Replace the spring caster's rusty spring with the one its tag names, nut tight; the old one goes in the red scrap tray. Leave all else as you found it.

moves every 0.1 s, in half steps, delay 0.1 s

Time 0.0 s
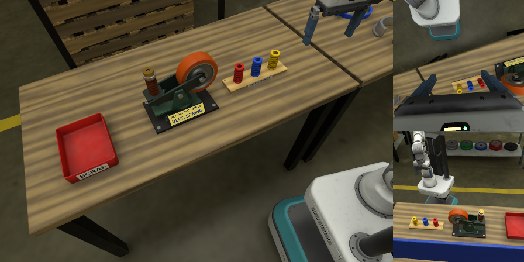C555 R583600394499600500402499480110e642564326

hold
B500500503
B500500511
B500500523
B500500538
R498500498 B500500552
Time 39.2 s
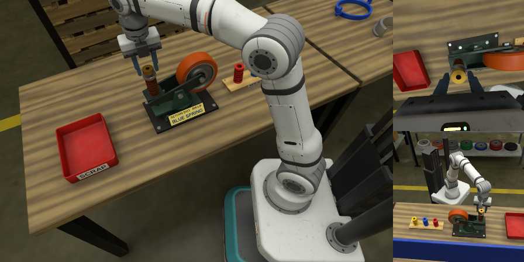C555 R456626403500600500598500522044e533573351

R500500500502624500500
R500500500500626500500
R500498500500626502500
R500500500500624500500
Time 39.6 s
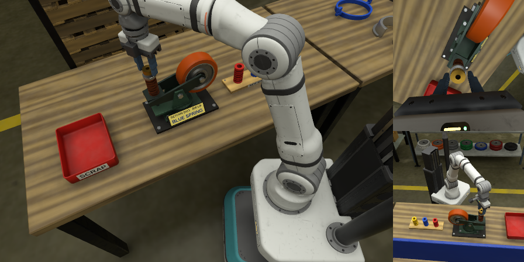C555 R456626403500600500578500437044e533573351

R502500500500624500500
R500500500500626500500
R500500500502626500500
R500500500502624500500
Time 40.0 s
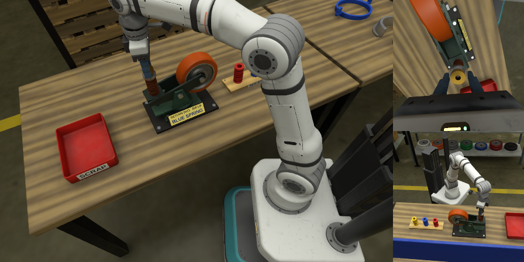C555 R456626403500600500500500400044e533573351

R500500500500624502500
R500500500500626502500
R500498500500626500500
R500500500500624500500
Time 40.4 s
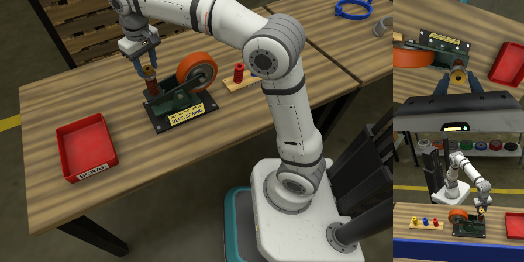C555 R456626403500600500422500438044e533573351

R500500500500624500500
R502500500500626502500
R500500500502626502500
R500500500502624500500
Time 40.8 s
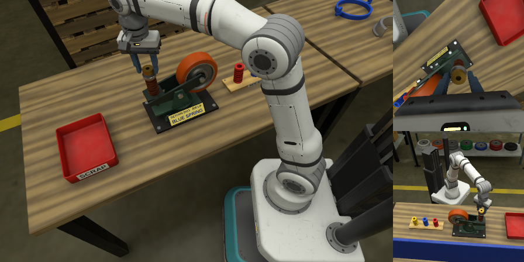C555 R456626403500600500403500522044e533573351

R500498500500622500500
R500500500500616500500
R502500500500602502482
R500500500500564500500
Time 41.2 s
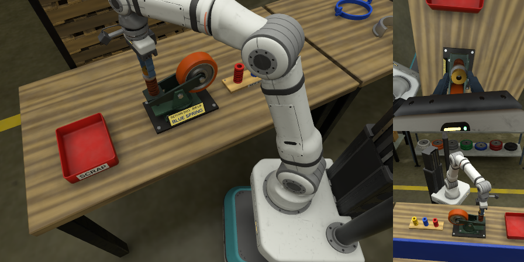C555 R456626403500600500460500592043e533573351

hold
R500498498500504500500
R500498498500492500500
R500498498500458500500
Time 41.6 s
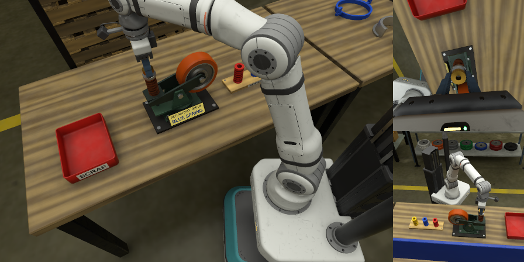C555 R456626403500600500469500595035e532573351

R500498498500420500500
R500498498500392500500
R500498498500380500500
R500498498500374500500
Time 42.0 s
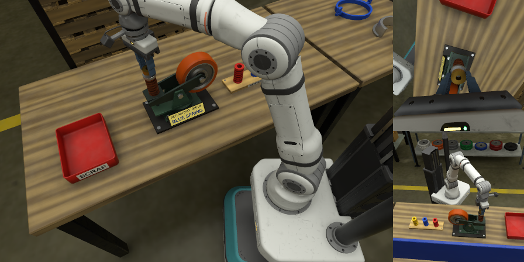C555 R456626403500600500422500563035e533573351

R500498498500374500500
R500498498500374498500
R500498498500374498500
R500498498498374498500
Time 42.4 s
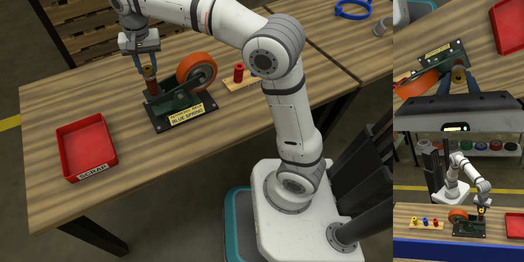C555 R456626403500600500402500478035e533573351

R500498498498374498500
R500498498500374498500
R500498498500372498500
R500498498500372498500
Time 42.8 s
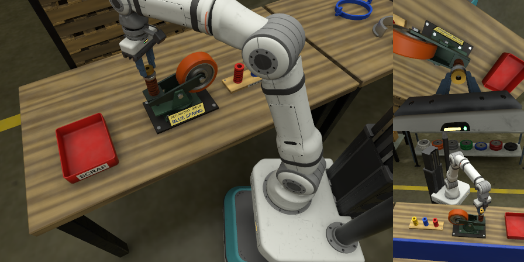C555 R456626403500600500467500406035e533573351

R500498498500374498500
R500498498500374500500
R500498498500374500500
R500498496500374498500
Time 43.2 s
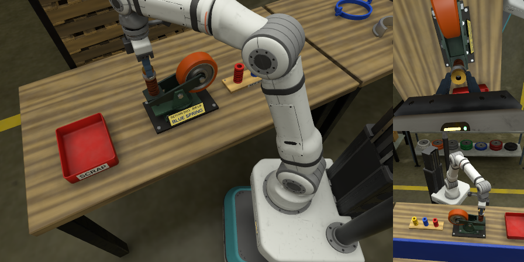C555 R456626403500600500543500410035e533573351

R500498496500374498500
R500498496500374498500
R500498496498374500500
R500498496498374498500
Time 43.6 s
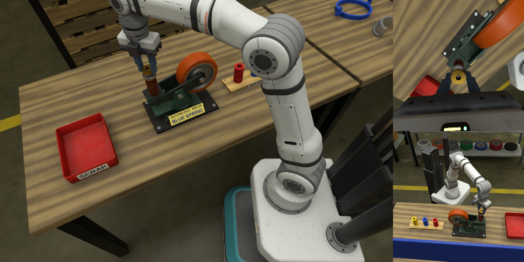C555 R456626403500600501597500477035e533573351

R500498496498376498500
R500498496498382498500
R500498498498396498500
R500496498500436500500
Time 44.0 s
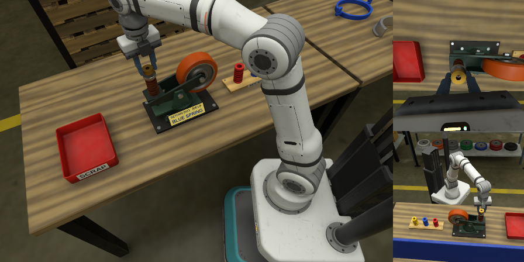C555 R456626403500600500581500559035e533573351

R500490498500476500500
R500480498
R500472498
R502472500
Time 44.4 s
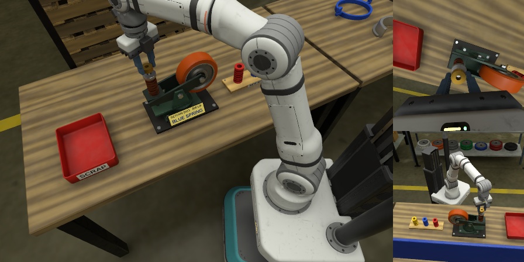C555 R456623403500600500568500573035e533573351

R502476500
R500486502
hold
hold
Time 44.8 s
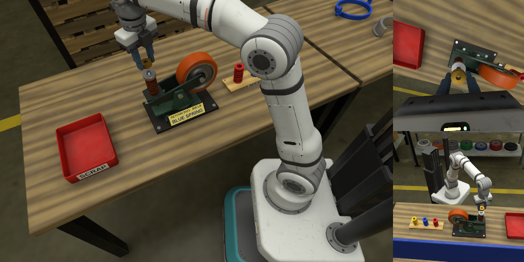C555 R456620403500600500569500573035e532573351

hold
R500488496
R500478490
R499476474
R499486454
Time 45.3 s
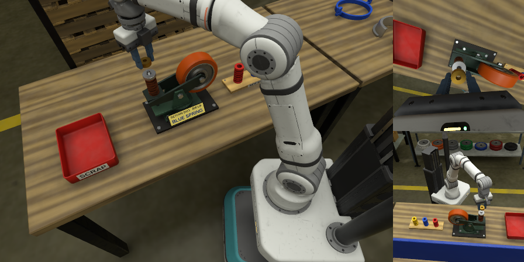C555 R456617402500600500569500573035e532573351

R497502426
R496516404
R496540392
R496562392
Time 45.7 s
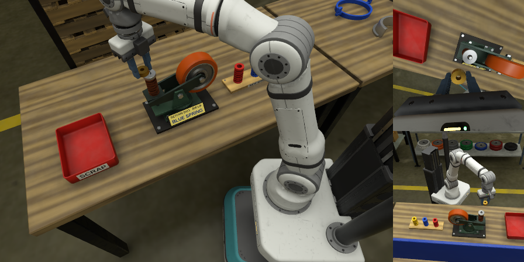C555 R455618388500600500569500573035e536570345

R498584406
R498600422
R499614442
R499620458
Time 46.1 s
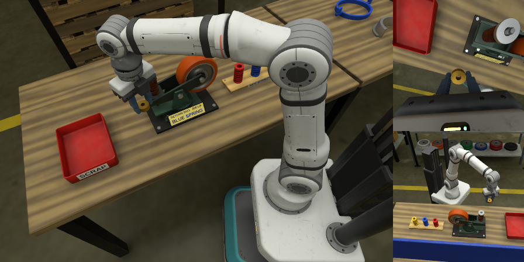C555 R454634368501600500569499573035e541568338

R501626472
R500626482
R500616490500498502500
R500602496
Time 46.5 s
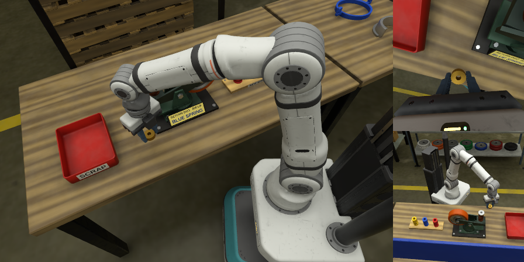C555 R454660362501600500569500572035e537569337

R502576498
R502552498
R500532500
R500524500
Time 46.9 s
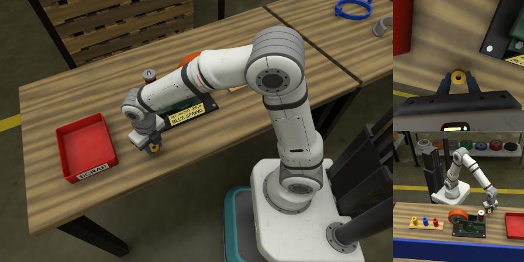C555 R454678361500600500568500573035e531571339

hold
R500502500
hold
hold
